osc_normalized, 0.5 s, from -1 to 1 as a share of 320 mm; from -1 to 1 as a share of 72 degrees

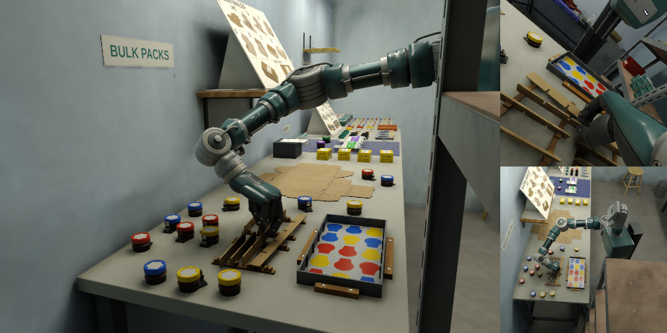R 481 -41 34, -9 2 -100, -96 25 9, 0, tips 15 39 123, 23 52 125, 5 52 125, -10 40 57, -21 41 52. Base. Camera 427 739 367, 11 -97 -23, -99 -11 -3

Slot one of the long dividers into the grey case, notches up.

[-0.148, 0.037, 0.122, 0.000, 0.000, 0.000, 1.00, 0.000, 0.000, 0.000, 0.000, 0.000, 0.000, 0.000, 0.000, 0.000, 0.001, 0.005, -0.004, 0.000, 0.000, 0.000, 0.000, 0.000, 0.000]
